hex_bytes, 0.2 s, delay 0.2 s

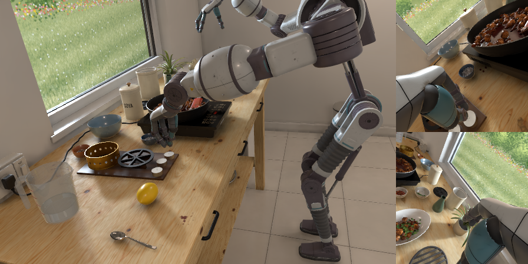R 55 247 1961, 0 100 0, -96 1 -29, 119, tips 21 -14 152, 30 130 154, 6 130 155. L -161 506 1013, 0 100 0, 79 0 -62, 0, tips 21 -50 153, 30 -65 154, 6 -63 153. Base. Camera 1461, -4 43 90, 100 10 0

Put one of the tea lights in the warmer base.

8008008008008008000008008008008008008008008008007FB82280C800800800C508039078118017287FE800712807800800800
